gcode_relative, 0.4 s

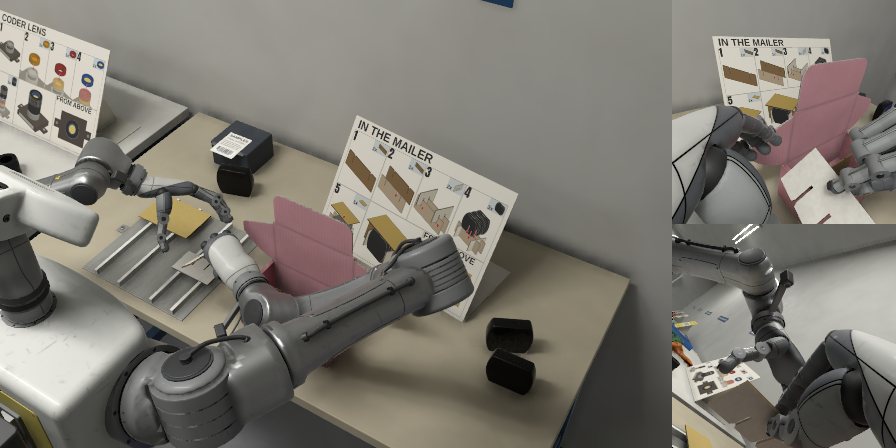R 479 99 205, 46 67 -58, 13 60 79, 0, tips 17 44 134, 18 58 136, 7 48 68, -11 46 61. L 504 156 206, -23 -61 -76, -93 38 -2, 104, tips 8 18 128, 25 -121 130, 7 -121 131, -11 -121 127. Base. Camera -267 -675 1257, 61 40 -68, 53 -85 -1

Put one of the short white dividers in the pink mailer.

T1 G91 G1 X0.0 Y-0.1 Z0.0
T2 G91 G1 X0.5 Y1.3 Z0.3 A0.2 B-0.2 C-0.5 S103.7
